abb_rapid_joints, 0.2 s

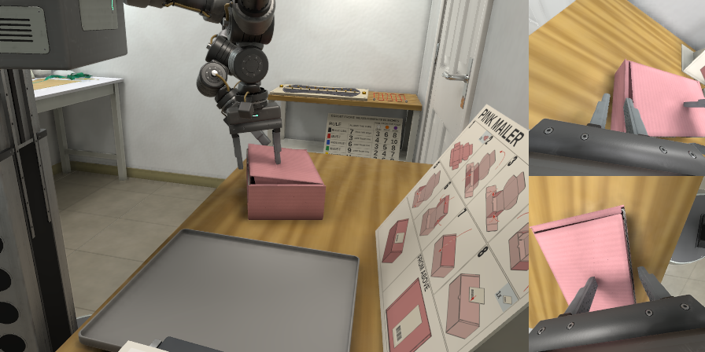R joints 95 0 -119 104 -61 -10 98, 456 -31 96, 13 1 -99, -99 -8 -13, 72. L joints 80 30 -124 127 -30 -70 -26, 476 141 93, 67 -21 -71, -10 -98 20, 26. Torso joints 776. Base. Camera 430 -897 383, 4 94 -35, 100 -3 3
T_ROB_R: MoveAbsJ [94.6,0.1,-119.5,104.0,-61.4,-9.7,97.7], vmax, fine, tool0;
T_ROB_R: g_MoveTo 72.2;
T_ROB_L: MoveAbsJ [80.4,30.5,-123.7,127.1,-29.6,-69.7,-26.0], vmax, fine, tool0;
T_ROB_L: g_MoveTo 25.9;
Set_torso [775.6];
Set_base [0.0,0.0,0.0];

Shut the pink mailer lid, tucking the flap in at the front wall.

T_ROB_R: MoveAbsJ [93.8,0.5,-120.0,98.7,-59.8,-1.8,92.5], vmax, fine, tool0;
T_ROB_L: MoveAbsJ [82.9,23.7,-121.9,126.6,-49.0,-68.8,-4.6], vmax, fine, tool0;
Set_torso [778.0];
Set_base [-0.1,0.0,0.0];
